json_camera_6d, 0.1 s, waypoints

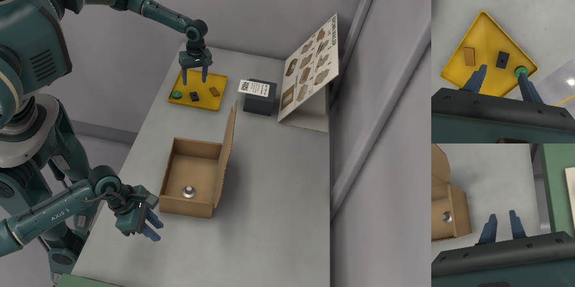R -149 220 1002, 46 65 61, -11 72 -69, 26. L -80 -239 1499, -8 69 72, -94 18 -28, 64. Base. Camera 1016, 8 -69 -72
{"right": {"position": [-0.149, 0.220, 1.002], "rotation": [0.883, -0.250, -0.398, -0.105, 0.719, -0.687], "gripper": 0.026}, "left": {"position": [-0.080, -0.239, 1.499], "rotation": [0.322, 0.697, -0.640, -0.944, 0.183, -0.276], "gripper": 0.064}, "base": [0.000, 0.000, 0.000]}

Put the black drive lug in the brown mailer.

{"right": {"position": [-0.149, 0.220, 1.003], "rotation": [0.882, -0.249, -0.401, -0.110, 0.718, -0.687], "gripper": 0.026}, "left": {"position": [-0.081, -0.223, 1.516], "rotation": [0.323, 0.698, -0.640, -0.943, 0.183, -0.276], "gripper": 0.045}, "base": [0.000, 0.000, 0.000]}
